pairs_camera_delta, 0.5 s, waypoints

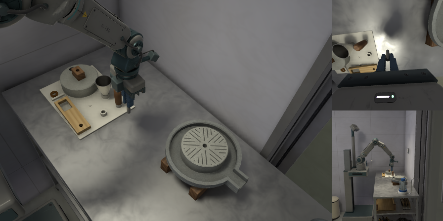R -118 -29 885, -8 64 76, 64 62 -46, 11. Base. Camera 807, 6 -64 -77

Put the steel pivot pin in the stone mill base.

position x=+175 y=+42 z=-92 rotation rx=-0.1 ry=+0.1 rz=-0.1 grip=-11 | base forward=+0 left=+0 turn_left=+0.0
